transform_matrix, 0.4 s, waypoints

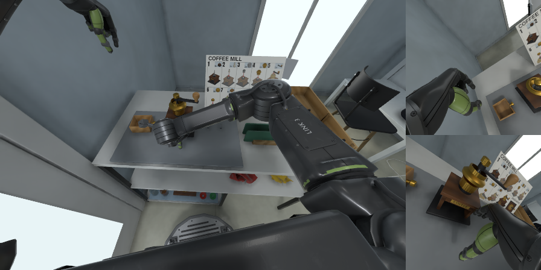R 481 -3 85, 13 -6 -99, 86 -49 14, 96, tips 15 -12 123, 20 101 126, 4 107 125, -13 107 122, -28 103 103. L 651 192 396, -1 0 -100, -98 18 1, 19, tips 15 -23 124, 15 -71 125, 6 -44 74, -10 -40 66, -21 -39 60. Base. Camera 95 -12 559, 62 -11 -78, -18 -98 0
right matrix: 0.489 0.863 0.126 0.481 0.872 -0.485 -0.062 -0.003 0.007 0.140 -0.990 0.085; gripper: 0.096; thumb: 0.015 -0.012 0.123; index: 0.020 0.101 0.126; middle: 0.004 0.107 0.125; ring: -0.013 0.107 0.122; little: -0.028 0.103 0.103
left matrix: -0.177 -0.984 -0.007 0.651 -0.984 0.177 0.000 0.192 0.002 0.006 -1.000 0.396; gripper: 0.019; thumb: 0.015 -0.023 0.124; index: 0.015 -0.071 0.125; middle: 0.006 -0.044 0.074; ring: -0.010 -0.040 0.066; little: -0.021 -0.039 0.060
base: 0.000 0.000 0.000

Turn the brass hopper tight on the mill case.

right matrix: 0.435 0.892 0.120 0.463 0.900 -0.432 -0.048 0.000 0.009 0.129 -0.992 0.125; gripper: 0.085; thumb: 0.015 -0.002 0.125; index: 0.021 0.098 0.125; middle: 0.004 0.094 0.126; ring: -0.013 0.095 0.122; little: -0.028 0.093 0.108
left matrix: -0.176 -0.984 -0.008 0.653 -0.984 0.176 -0.002 0.193 0.003 0.007 -1.000 0.395; gripper: 0.018; thumb: 0.015 -0.024 0.124; middle: 0.006 -0.043 0.074
base: 0.001 0.000 0.000
